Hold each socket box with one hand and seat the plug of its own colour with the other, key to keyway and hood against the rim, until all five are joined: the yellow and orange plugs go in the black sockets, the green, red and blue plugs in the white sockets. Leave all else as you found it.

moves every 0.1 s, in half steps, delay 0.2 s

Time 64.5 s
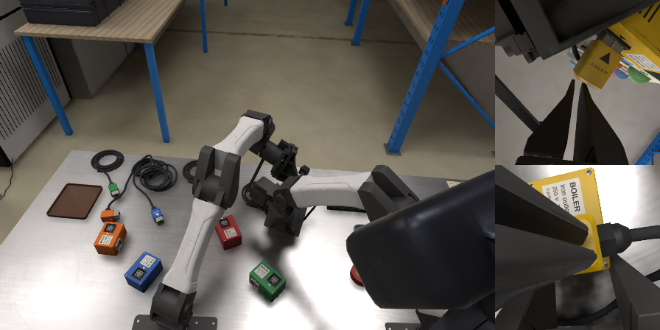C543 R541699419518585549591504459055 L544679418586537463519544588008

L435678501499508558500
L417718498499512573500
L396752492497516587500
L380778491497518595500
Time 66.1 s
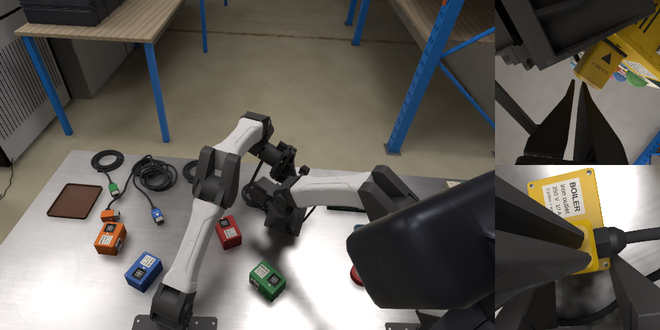C543 R541700419518585549591504459055 L543681418586536463519546587008

L498494501504500501500
L485490495
L471490485505500506500
L463478485508500507500
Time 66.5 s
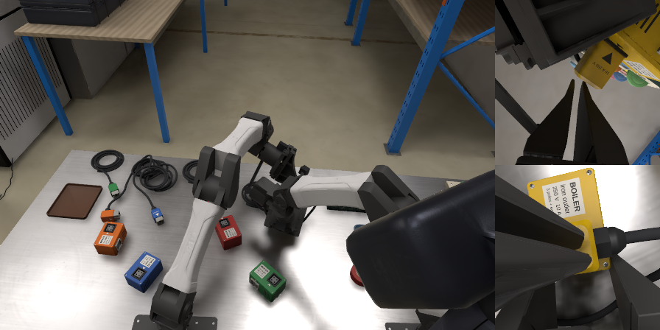C543 R541699419518585549591504459055 L543679418586533463519546586008

L463466491512500502500
L468462495513500500500
L476470497513500500500
L484480497
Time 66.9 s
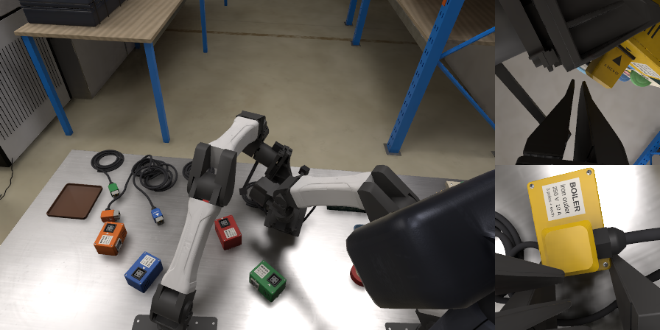C543 R541699419518585549591504459055 L538676415586535463520544588008

hold
hold
R501516504501498498520 L493514515
L493536531504498501500
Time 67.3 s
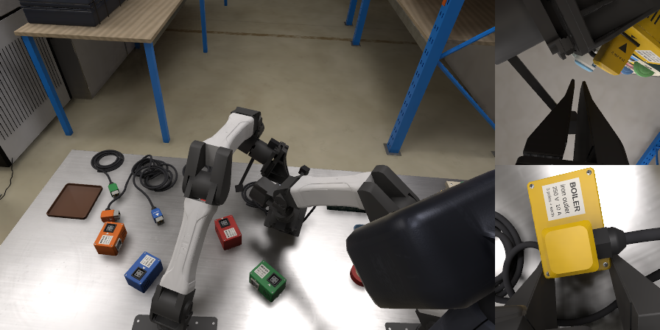C543 R541699419518585549591504459055 L537675415586536464520541589008

R501518502 L487550550499492504500
R501518502499498498500 L475554562495486509500
L459542573494478513500
L446522584493470515500
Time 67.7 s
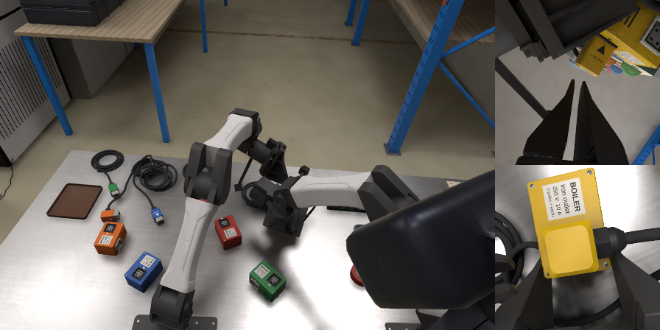C543 R541700419518585549591504459075 L535680423587537469515541590008

L436502589495462517500
R502508501 L429492589497456518500
R497480495500500500500 L425486582496452522500
R493448489501502502500 L424472573497450524500
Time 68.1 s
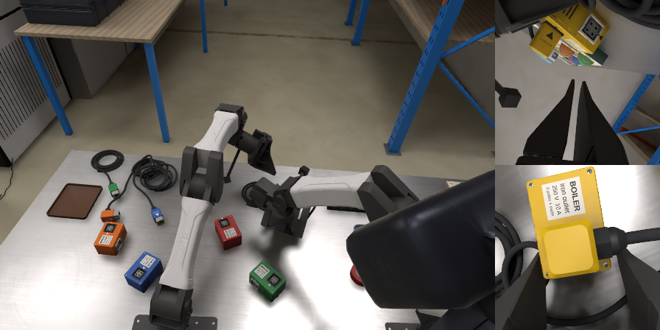C543 R541700419518585549591504460075 L524681439588545488489545588008

R488422484503506509500 L429460562499450525500
R479406481506510516500 L436454554503448526533
R472418483505520525500 L442462541505448526500
R470440487505530531500 L448472528503448526500
